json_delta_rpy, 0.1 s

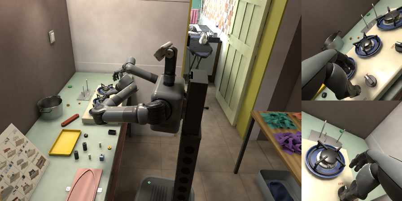R 507 -502 961, 6 -2 -100, 90 -44 6, 66, tips 17 3 125, 27 86 125, 6 86 125, -16 83 121. L 442 -164 953, 1 -1 -100, -100 7 -1, 43, tips 17 -17 123, 26 -76 125, 6 -76 125, -13 -40 67. Base. Camera -32 1130 1762, 14 -86 -50, -98 -18 4

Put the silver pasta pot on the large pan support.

{"right": {"position": {"x": 14.1, "y": 17.9, "z": 5.9}, "rotation": {"roll": -0.3, "pitch": -1.2, "yaw": 2.5}, "grip": 0.56, "thumb": {"thumb_x": 0.1, "thumb_y": 4.5, "thumb_z": -0.1}}, "left": {"position": {"x": 5.8, "y": 20.2, "z": 5.1}, "rotation": {"roll": 0.1, "pitch": 0.2, "yaw": 0.0}}}
